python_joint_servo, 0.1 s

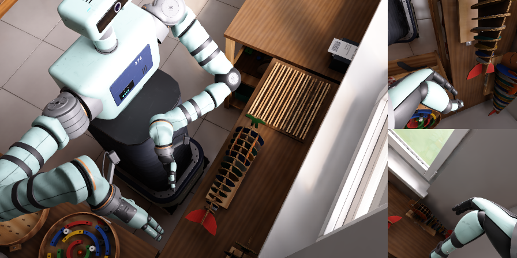R joints 119 100 -76 111 -113 102 -172, 430 -333 1279, 0 0 -100, 100 0 0, 81, tips 13 -10 103, 18 89 104, 3 90 105. L joints 61 10 -82 111 32 -85 -86, 353 -182 927, 68 -73 -2, 5 2 100, 5, tips 13 -27 105, 13 -51 105, 6 -36 62. Torso joints 270. Base. Camera 649 -350 2091, -28 30 -91, 81 58 -7
right.servo_j([2.081, 1.740, -1.325, 1.934, -1.964, 1.775, -3.006])
right.gripper.move(0.081)
right.move_thumb(0.013, -0.010, 0.103)
right.move_index(0.018, 0.089, 0.104)
right.move_middle(0.003, 0.090, 0.105)
left.servo_j([1.064, 0.183, -1.431, 1.943, 0.564, -1.477, -1.493])
left.gripper.move(0.005)
left.move_thumb(0.013, -0.027, 0.105)
left.move_index(0.013, -0.051, 0.105)
left.move_middle(0.006, -0.036, 0.062)
torso.move(0.270)
base.move(0.000, 0.000, 0.000)

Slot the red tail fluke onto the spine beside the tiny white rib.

finish()
